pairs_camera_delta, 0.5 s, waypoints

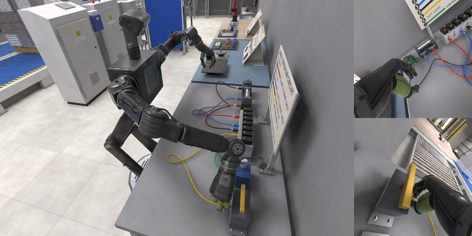R 178 320 701, 7 82 57, -46 53 -71, 7, tips 10 38 122, 24 59 126, 4 62 126, -10 43 56, -22 42 51. L 197 -338 1226, 7 79 61, -97 -9 23, 24, tips 14 -27 124, 24 -67 125, 6 -67 126, -10 -40 66, -21 -40 59. Base. Camera 749, -8 -79 -61

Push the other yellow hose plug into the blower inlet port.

R: position x=+11 y=-1 z=-4 rotation rx=+0.7 ry=+0.0 rz=-2.0 grip=-7 thumb thumb_x=+11 thumb_y=+40 thumb_z=-24 index index_x=-6 index_y=-25 index_z=-12 middle middle_x=+0 middle_y=-24 middle_z=-13 ring ring_x=+0 ring_y=-1 ring_z=+0 little little_x=+1 little_y=-1 little_z=+1 | L: position x=+2 y=+1 z=+0 rotation rx=+0.3 ry=-0.1 rz=-0.2 grip=-1 thumb thumb_x=+0 thumb_y=+0 thumb_z=+0 middle middle_x=+0 middle_y=+0 middle_z=+0 ring ring_x=+0 ring_y=+0 ring_z=-1 little little_x=+0 little_y=+0 little_z=-1 | base forward=+0 left=+0 turn_left=+0.1
